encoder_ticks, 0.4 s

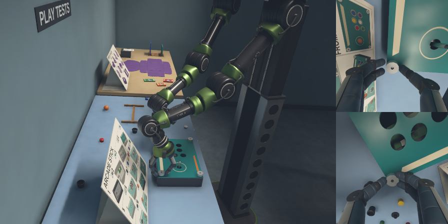R joints -34 33 39 -14 -110 -21, 502 33 79, 1 0 -100, 57 82 1, 17, tips 0 -19 145, 12 16 146, -12 16 146. L joints 6 33 39 -14 -109 -21, 569 299 79, 1 1 -100, -97 26 -1, 29, tips 0 24 146, 12 -23 147, -12 -23 147. Torso joints 844. Base. Camera 877 1112 820, -32 -83 -46, -95 32 8
1658,2426,2496,1884,802,1812,17,0,-19,145,12,16,146,-12,16,146,2115,2428,2495,1885,805,1811,29,0,24,146,12,-23,147,-12,-23,147,844,0,0,2048

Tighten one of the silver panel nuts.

1742,2404,2537,2292,822,2431,3,0,-8,141,12,9,144,-12,7,143,2200,2406,2535,2296,822,2429,29,0,24,146,12,-22,147,-12,-22,147,844,0,0,2048
